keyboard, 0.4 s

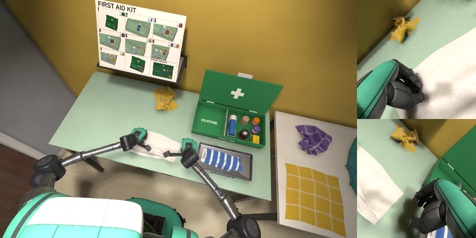R 80 925 319, 0 100 0, 9 0 100, 27, tips 15 26 124, 21 67 125, 4 67 125, -12 69 121, -27 70 110. L -158 1000 405, 0 100 1, -32 1 -95, 9, tips 15 -35 125, 21 -58 125, 4 -59 125, -13 -59 122, -28 -61 109. Base. Camera 1019, 5 87 48, 100 -5 0

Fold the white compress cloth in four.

L> f3
